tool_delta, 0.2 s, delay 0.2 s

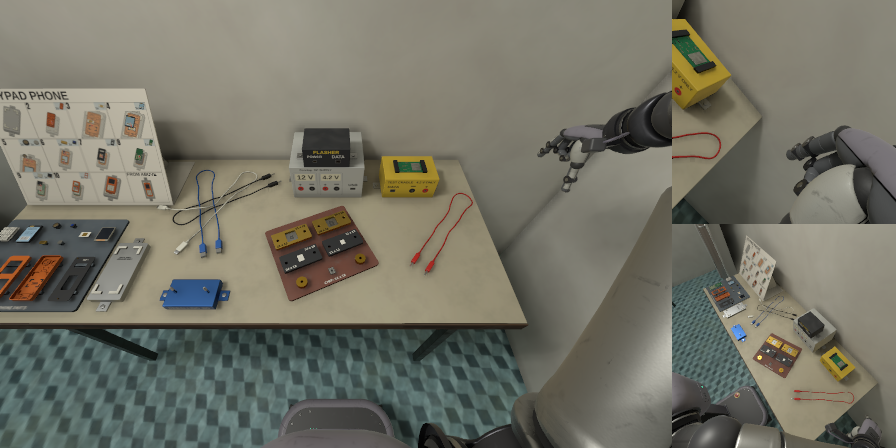R 424 352 406, 0 100 0, 0 0 100, 60, tips 13 -10 103, 13 89 104, 5 36 64, -8 33 57. Base. Camera 587, 0 79 61, 100 0 0

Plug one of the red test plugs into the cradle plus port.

R528491530501512484471t500520501i500479501m500500499r500500498
